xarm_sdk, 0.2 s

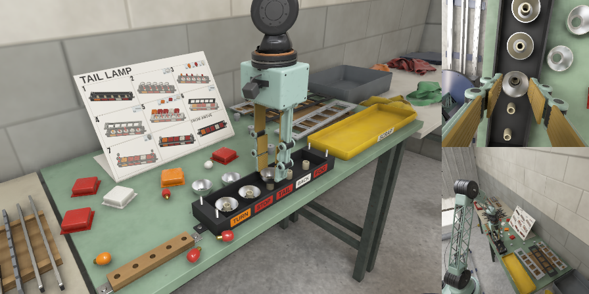R 625 -1 68, 0 0 -100, 75 -66 0, 49. Base. Camera 606 619 444, 19 -86 -46, -98 -19 -5
arm.set_servo_cartesian([625.0, -0.9, 67.6, -179.8, 0.0, 48.7])
arm.set_gripper_position(238)
base.move(0.0, 0.0, 0.0)

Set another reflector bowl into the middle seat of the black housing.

arm.set_servo_cartesian([625.1, -0.9, 59.1, -179.9, -0.1, 48.7])
arm.set_gripper_position(218)
base.move(0.0, 0.1, 0.0)
